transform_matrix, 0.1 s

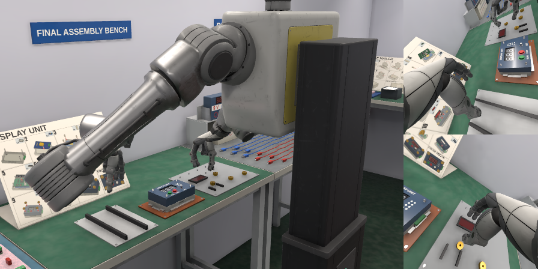R 448 -173 879, 0 7 -100, 100 -1 0, 47, tips 13 19 134, 25 83 135, 7 83 135, -11 44 71. L 506 179 909, 0 0 -100, -64 77 0, 84, tips 11 -1 133, 26 -101 135, 7 -101 135, -11 -43 71. Base. Camera -497 899 1418, 64 -72 -28, -75 -66 0
right matrix: 0.008 1.000 0.000 0.448 0.997 -0.007 0.074 -0.173 0.074 -0.001 -0.997 0.879; gripper: 0.047; thumb: 0.013 0.019 0.134; index: 0.025 0.083 0.135; middle: 0.007 0.083 0.135; ring: -0.011 0.044 0.071
left matrix: -0.768 -0.641 0.003 0.506 -0.641 0.768 0.002 0.179 -0.003 -0.001 -1.000 0.909; gripper: 0.084; thumb: 0.011 -0.001 0.133; index: 0.026 -0.101 0.135; middle: 0.007 -0.101 0.135; ring: -0.011 -0.043 0.071
base: 0.000 0.000 0.000

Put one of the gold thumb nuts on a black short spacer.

right matrix: 0.008 1.000 0.000 0.458 1.000 -0.008 0.022 -0.235 0.022 0.000 -1.000 0.867; gripper: 0.031; thumb: 0.014 0.028 0.134; index: 0.025 0.073 0.135; middle: 0.007 0.074 0.135
left matrix: -0.767 -0.641 0.003 0.506 -0.641 0.767 0.002 0.179 -0.004 0.000 -1.000 0.909; ring: -0.011 -0.043 0.072
